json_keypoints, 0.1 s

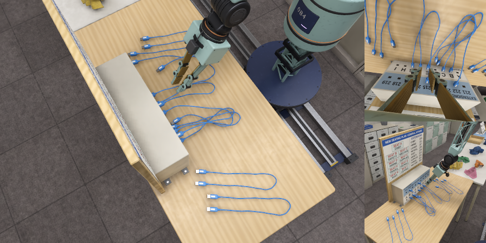R 799 43 180, 51 -1 -86, 1 100 0, 26. Camera 1017 463 1093, -15 -30 -94, -86 51 -2
{"arm": {"points": [738.4, 43.3, 283.9, 799.0, 19.7, 180.5, 799.6, 65.5, 180.5]}}

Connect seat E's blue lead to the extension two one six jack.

{"arm": {"points": [717.7, 84.1, 278.9, 777.3, 60.0, 175.0, 778.0, 105.8, 174.9]}}
